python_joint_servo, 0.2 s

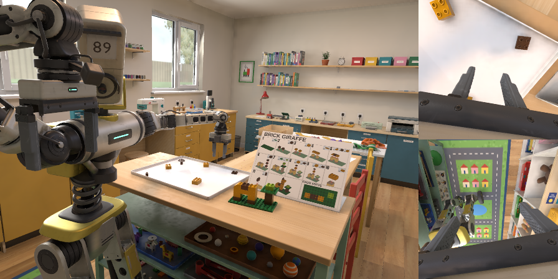R joints 18 134 4 107 139 -99 15, 279 -373 382, 0 0 -100, 0 -100 0, 110. L joints 114 104 -107 70 -96 96 50, 231 684 111, 0 -4 -100, 99 -11 0, 48. Torso joints 454. Base. Camera 657 -727 514, -32 92 -21, 94 33 4
right.servo_j([0.320, 2.343, 0.075, 1.869, 2.418, -1.725, 0.266])
right.gripper.move(0.110)
left.servo_j([1.996, 1.815, -1.865, 1.217, -1.677, 1.670, 0.876])
left.gripper.move(0.048)
torso.move(0.454)
base.move(0.000, 0.000, 0.000)

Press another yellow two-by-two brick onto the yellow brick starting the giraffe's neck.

left.servo_j([1.972, 1.848, -1.858, 1.127, -1.690, 1.629, 0.909])
